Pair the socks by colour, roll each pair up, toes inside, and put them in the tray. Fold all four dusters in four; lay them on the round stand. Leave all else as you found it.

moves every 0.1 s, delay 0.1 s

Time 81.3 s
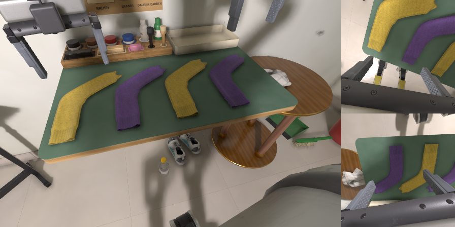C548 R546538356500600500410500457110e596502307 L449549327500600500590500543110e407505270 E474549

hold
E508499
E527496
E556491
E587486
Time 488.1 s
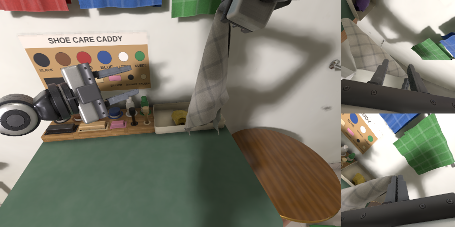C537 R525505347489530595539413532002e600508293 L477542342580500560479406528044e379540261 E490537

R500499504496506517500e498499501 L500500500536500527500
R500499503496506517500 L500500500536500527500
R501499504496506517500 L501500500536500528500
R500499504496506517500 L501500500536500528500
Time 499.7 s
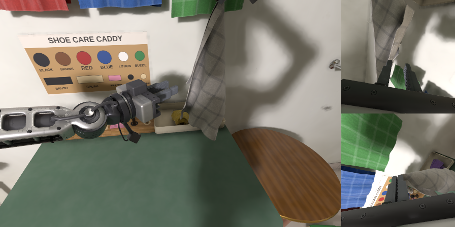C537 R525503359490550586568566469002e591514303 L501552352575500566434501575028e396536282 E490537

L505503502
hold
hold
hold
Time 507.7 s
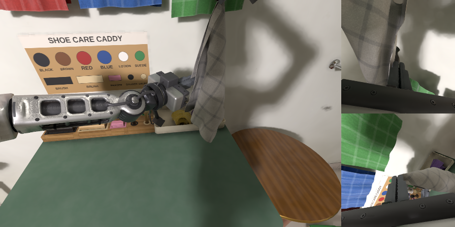C537 R525503359490550586568566470002e591514303 L517553366575500567435480573002e415536293 E490537

hold
hold
hold
hold
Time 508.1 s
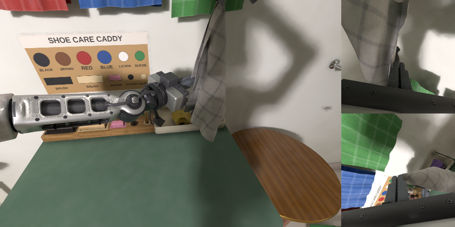C537 R525503359490550586568566470002e591514303 L517553366575500567435480573002e415536293 E490537

hold
hold
hold
hold
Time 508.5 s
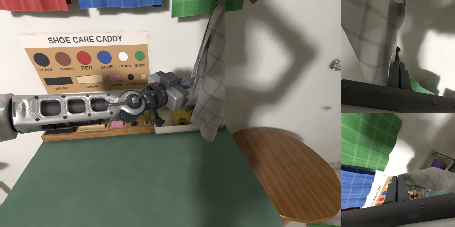C537 R525503359490550586568566470002e591514303 L517553366575500567435480573002e415536293 E490537

hold
hold
hold
R500500499500499498500 L498498498501502502500
R500501498500497496500 L495496496501505503500
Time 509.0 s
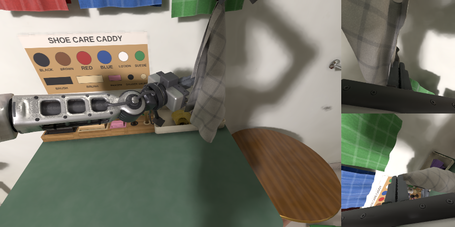C537 R525503359490550586568566469002e591514303 L517553366575500567435480573002e415536293 E490537

R499502497500495493500 L492493494500509505500
R499504496501494490500 L490492492500512507500
R498504495501493489500 L487490491501513508500
R498504494501493489500e504495496 L485490491501513509500
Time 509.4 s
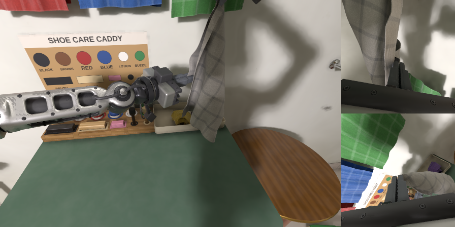C537 R525504358489551586577559475002e591514302 L514550364582505557446475580002e410538291 E490537

R498504494501492488500e504496496 L485489491500512510500
R499504494501492488500 L487489490500511512500
R499504494501492488500 L487489489500510513500
R499504495501492488500 L486489490500509513500
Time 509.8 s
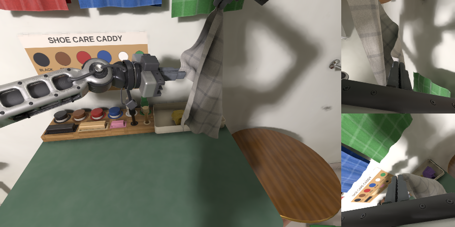C537 R524505355489551585588545485002e593513301 L507545360589518542465468588002e405539288 E490537

R498504495501492487500 L486489490500508514500
R498504494501492487500 L487489490501506515500
R498504494501492488500 L487489490501504515500
R499504494501492488500 L486489490501503515500
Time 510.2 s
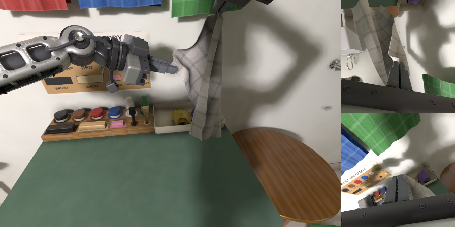C537 R523507353488552584596527497002e593512301 L501540355587536532483461591002e403529287 E490537

R498504495501492488500 L486490490501502516500
R498504495501493488500 L487490490502501516500
R498504494501493488500 L487490491503499516500
R498504494501492488500 L486489491503498516500
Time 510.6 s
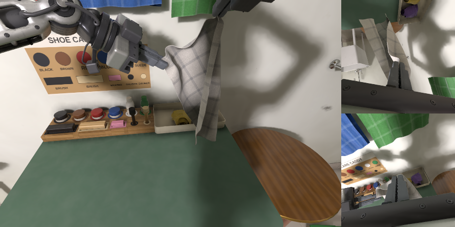C537 R523509350488553584599507509002e594512300 L494535351576557532496456590002e401514283 E490537

R499504495500492489500 L487489491503497515500
R499504495500493489500 L488490491504496515500
R499504495501493489500 L488490491505495514500
R498504495501493489500 L487490491505494513500
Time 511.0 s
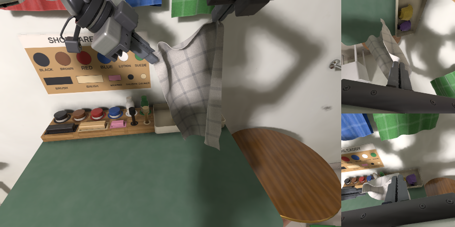C537 R522511348488555583598492519002e594511300 L489531347561569538501451587002e402505280 E490537

R498504495501493489500 L487490491505493513500
R498504495501493489500 L488490491506492513500
R499503495501493490500 L489491492507491512500
R499503495501494490500 L489491492507491511500
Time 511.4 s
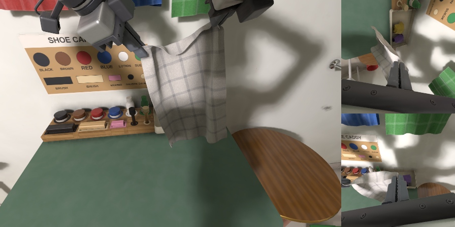C537 R521512346488556582592474531002e594510299 L483526343540576551502443582002e403493272 E490537

R499504496501494490500 L489491492508491510500
R498504496501493490500 L489491492508490509500
R499503495501494490500 L489491492508490509500
R499503495501494490500e500495498 L490491492509490509500
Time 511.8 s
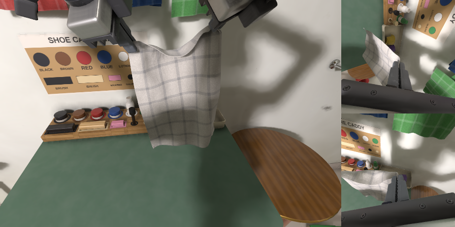C537 R521514344489556582584462538002e594510299 L479523340523574563500435576002e404486268 E490537

R498503496500494491500e501495498 L490492493509489507500
R499503496500494491500 L490492493509489506500
R499503496501494491500 L490492493509489506500
R499503496501495492500 L491493494509490505500
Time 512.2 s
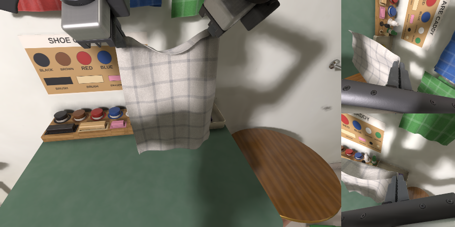C537 R520515342490557581574450545002e594509299 L474519337504566575496425567002e408480263 E490537

R499502497500496494500 L493494495508492504500
R499501498500497496500 L494496496505494503500
L497498498503497502500
R500501500500499499500
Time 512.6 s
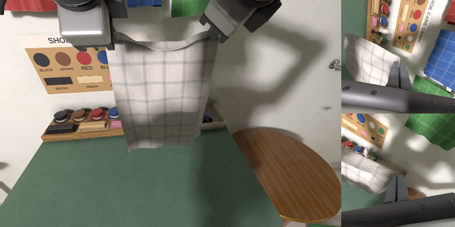C537 R520516341490558581566443549002e594508299 L471517334490558581493418557002e411476260 E490537

L500500500500500500500
hold
hold
hold
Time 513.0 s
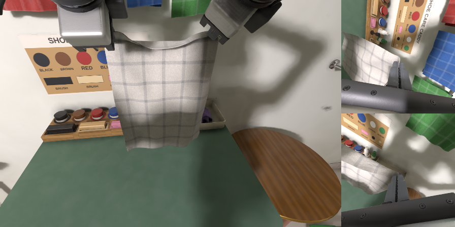C537 R520517341490558581565443549002e594508299 L471516334490557582493418556002e411475259 E490537

hold
hold
hold
hold
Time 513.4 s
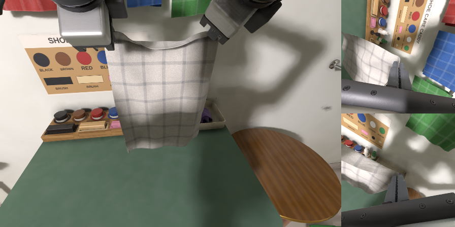C537 R520517341490558581565443549002e594508299 L471516334490557582493418556002e411475260 E490537

hold
hold
hold
hold
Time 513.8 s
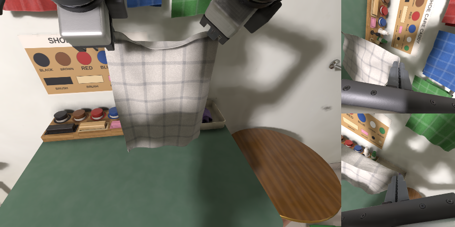C537 R520517341490558581565443549002e594508299 L471517334490557582493418556002e411475260 E490537

hold
hold
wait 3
R500500499
R501501496499500499500 L500502497498500500500
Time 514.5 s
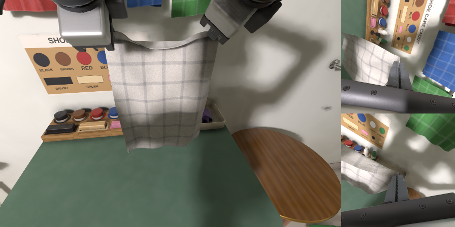C537 R520517341490558581565443549002e594508299 L471516334490557582493418556002e411475260 E490537

R502503492497500499500 L500504492496500499500
R503506487495500499500 L500506488495500499500
R504508484493501499500 L500507484493500499500
R504509482492501499500 L500508482492500499500
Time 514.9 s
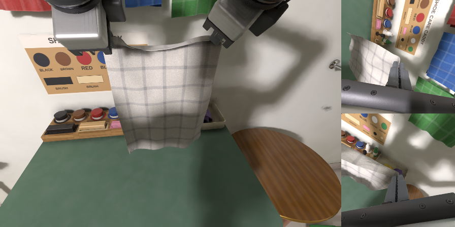C537 R521519336491563577565445553002e594508298 L471519329490563577492423563002e410476259 E490537

R503510481491500498500 L500510481491500499500
R503511480491500498500e503493495 L501511480491500498500
R504511480491500499500e505490491 L502511480491500498500
R504511479492500499500e505494493 L502512480491500499500
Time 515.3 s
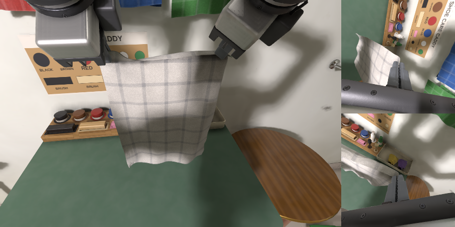C537 R522523328492572569564450558002e594506297 L471523322492572569491430571002e409476258 E490537

R503513479492500499500e503498497 L502513480492500499500
R503514480492500499500e504497496 L502513480492500499500
R503513480492500499500e505494493 L502513480492500499500
R503513481493500499500e504496495 L503513481493500499500
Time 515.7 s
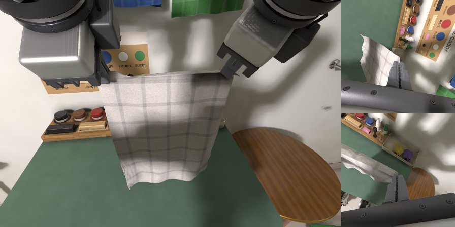C537 R524529318493580559564458564002e597503294 L472529312493581559490441580002e407477258 E490537

R502512483494500499500e502499498 L502513482494500499500
R501510486495500499500 L502510486495500500500
R501507490496500500500 L502507490496500500500
R500504495 L501504495
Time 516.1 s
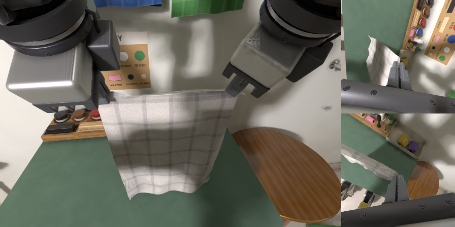C537 R524533312494584553563462567002e597503293 L473533306494585553490447584002e407477258 E490537

hold
hold
hold
hold
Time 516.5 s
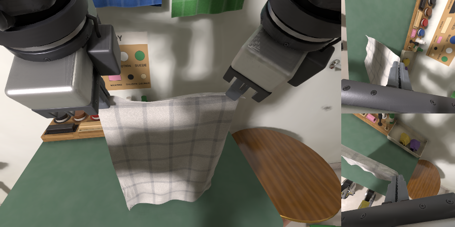C537 R524534311494585553564462567002e597503293 L473534305494585552490447584002e407477258 E490537

hold
hold
R500504503 L500504503
R499509507500499500500 L499509507
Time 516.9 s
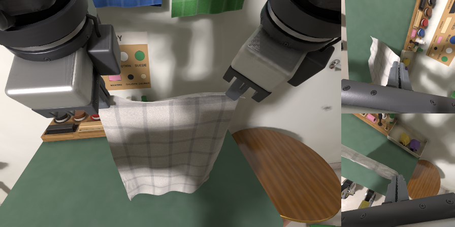C537 R524534312494585553564462567002e597503293 L473534305494585553490447584002e407477258 E490537

R499514512 L499514512
R499516515 L499517515
R498518518 L498518517
R497518519 L497518519e502506511
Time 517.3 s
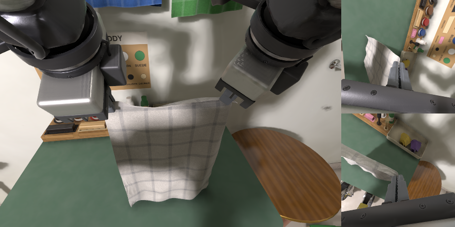C537 R524541318494585553563463568002e598508296 L472541312494585552490447584002e408480263 E490537

R497518520 L497518520
R498518520 L498518520
R498518520501499500500 L498518520501500500500
R497517521 L497517521
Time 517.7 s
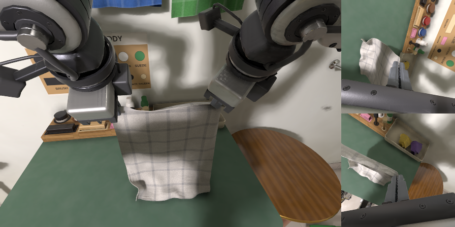C537 R523549327494585553563462568002e598513298 L471549321494585553490447584002e409483268 E490537

R497517521 L497517521
R497517521 L497517521
R497517520 L497518520
R497517520501500500500 L497517520
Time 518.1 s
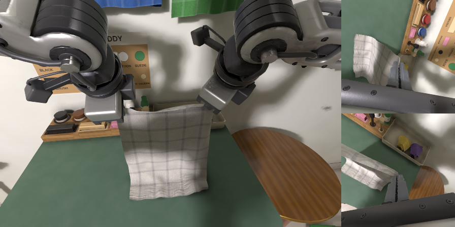C537 R522556335494584553562462568002e597517299 L470556329494585553490447584002e410487273 E490537

R497517520e497506504 L497517520501500500500e505508510
R497518520e496505504 L498518520
R498518520 L498518520
R498518520501500501500 L497518520
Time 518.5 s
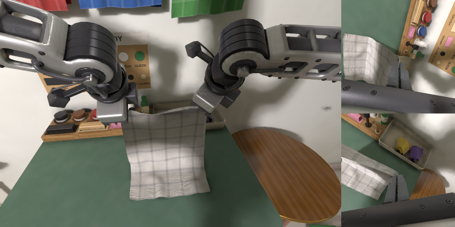C537 R520564344494584554563461568002e595520302 L469564338494584554490446583002e412491278 E490537

R497518520 L497518520501500500500
R497518520501500500500 L497518520
R497518520 L498518519501500500500
R497518519 L498518519
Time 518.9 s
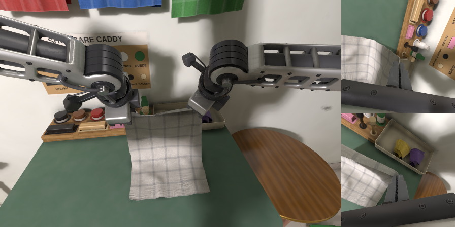C537 R519572353494583555563461567002e593524304 L468572347494584555490445583002e414497283 E490537

R498518519501500501500 L497519520501500500500
R498519519 L497519520
R497519519501500500500 L498518519
R497518519 L498518519501500500500
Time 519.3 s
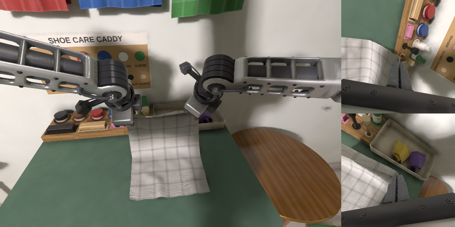C537 R518581363493583556563460567002e589530306 L467581356493583555490444582002e417506288 E490537

R498517519501500500500 L497518518
R498516518 L498517517
R498514513 L498513513
R499509509501499500500 L499509509501500500500
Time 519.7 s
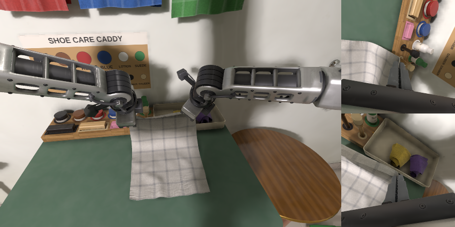C537 R517588369494582556563460566002e586533308 L466588363493583556490444582002e419511291 E490537

R500504504 L499504505
R500501501 L500502501
hold
hold
hold
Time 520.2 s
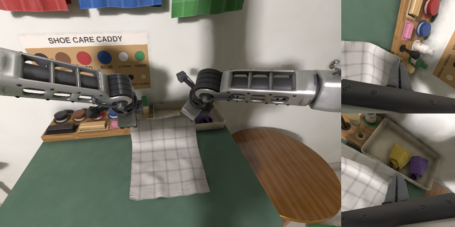C537 R517589371493582557563459566002e585534309 L466590365493582557490443581002e420513292 E490537

R500496497 L500496497e501493498
R501492492e504493499 L501492493
R502488486500501500500 L502488488
R502488481 L502486485
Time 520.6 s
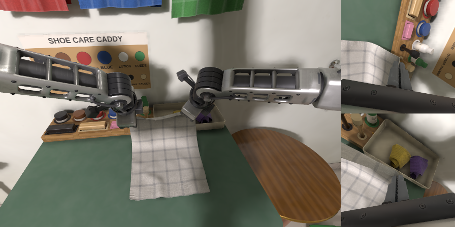C537 R517587369493582557563459566002e586533308 L466588363493582557490443581002e420511291 E490537

R502491477499500501500 L502490480499500501500
R504495475 L503495477
R504500473499500500500 L503501474499500500500
R503504473 L503504474
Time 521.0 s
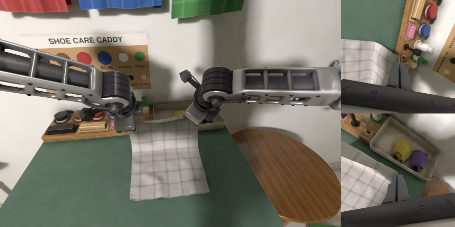C537 R519584359493582557564460566002e590531306 L467584354493582557490443582002e417506289 E490537

R503506473499500499500 L503505474499500500500
R504507473 L503506474
R504508473498500500500e507500495 L503507474499500500500
R503509474e505500497 L503509474498500500500e500499498
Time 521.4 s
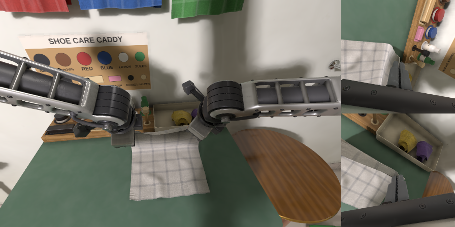C537 R520587347493583556563460566002e594532304 L468586342493583556490444582002e415504287 E490537

R503510475498500500500 L504511475e501499500
R503513476 L504514476498500500500e502502503
R503517478498500500500 L503517477
R502518479 L502518479498500500500
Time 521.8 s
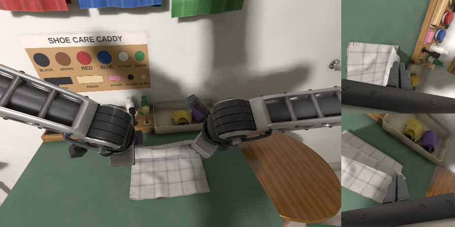C537 R521591336493584554563462567002e596533302 L470591331493584554490446583002e415504287 E490537

R502519479498500499500 L502519481498500499500
R502520480 L502520482498500499500
R502521482498500500500 L502521483498500500500
R502522484498500500500 L503522484498500500500
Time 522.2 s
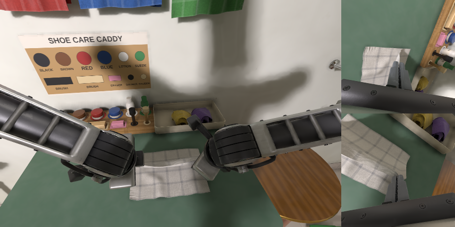C537 R522600327494585552563463568002e596538302 L470600323494585552490448585002e416509289 E490537

R502523486498500500500 L502523487498500500500e507514507
R501522488498500500500 L501522489498500500500e506513506
R501518491 L501518492e505512505
R501513495 L501513495499500500500
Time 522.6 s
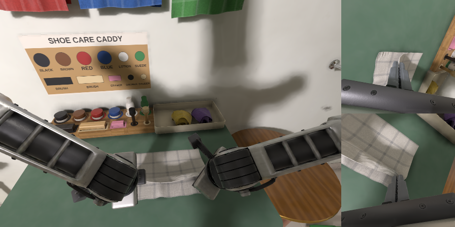C537 R523609321494586550564465569002e596543301 L471609317494586550490450586002e418515292 E490537

R501507497 L500507498
R500502499
hold
hold
hold
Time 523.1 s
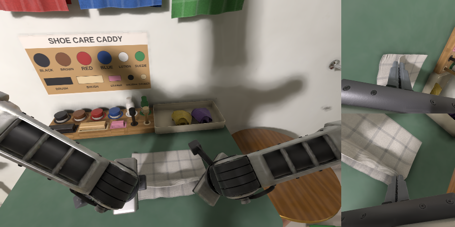C537 R523612320494587550563465569002e596546301 L471612317494587549490450586002e419518293 E490537

R500501499499499500500 L500501499
R500503497 L500504497499500499500
R501506495499500500500 L501507495
R501508493498500499500 L501508494498500500500
R501508493 L501509494498500500500
